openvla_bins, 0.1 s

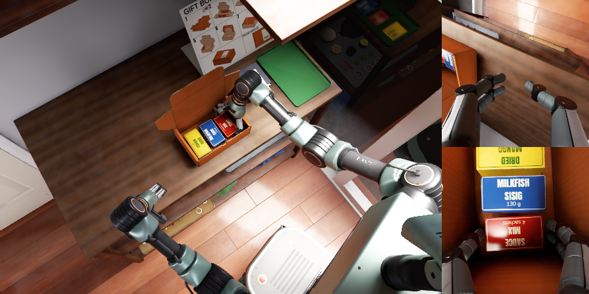R 20 -88 1313, -30 51 80, -58 -77 28, 102, tips 0 -59 145, 12 57 147, -12 62 146. L -218 168 1123, 10 -3 99, -61 79 9, 32, tips 0 25 145, 12 -24 147, -12 -24 146. Base. Camera 2089, 1 -34 -94

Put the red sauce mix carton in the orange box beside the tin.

128 124 116 128 128 128 204 128 128 128 128 128 128 128 125 128 128 128 128 128 128 128 64 128 128 128 128 128 128 128 128 128 128 128 128
